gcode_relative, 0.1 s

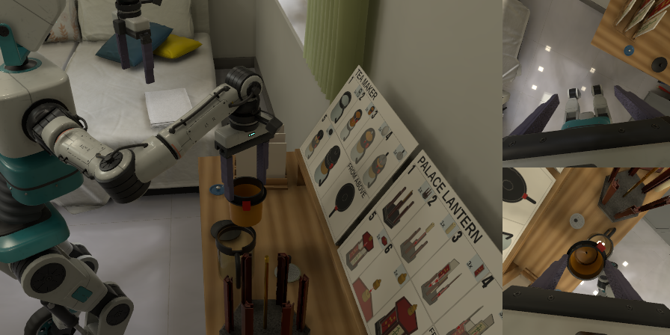R 328 -586 242, 1 0 -100, -100 5 -1, 83. L 370 -48 341, 0 0 -100, 0 -100 0, 128. Base. Camera -274 -1300 926, 54 63 -56, 76 -65 0

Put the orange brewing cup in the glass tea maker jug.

T1 G91 G1 X-3.2 Y-0.4 Z-0.3 A0.3 B0.2 C1.0 S73.0
